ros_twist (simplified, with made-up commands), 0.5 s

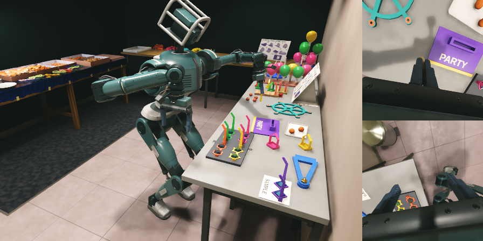R 356 -386 920, 0 0 -100, -97 -25 0, 100. L 359 384 876, 22 12 -97, 47 -88 0, 5. Base. Camera 954 -1024 1349, -60 68 -42, 74 67 1

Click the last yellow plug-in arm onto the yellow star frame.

right_twist: {linear: {x: 0.000, y: 0.000, z: 0.000}, angular: {x: 0.00, y: 0.00, z: 0.00}}
right_gripper: {position: 0.100}
left_twist: {linear: {x: 0.000, y: 0.000, z: 0.000}, angular: {x: 0.00, y: 0.00, z: 0.00}}
left_gripper: {position: 0.000}
cmd_vel: {linear: {x: -0.014, y: 0.002}, angular: {z: -0.399}}
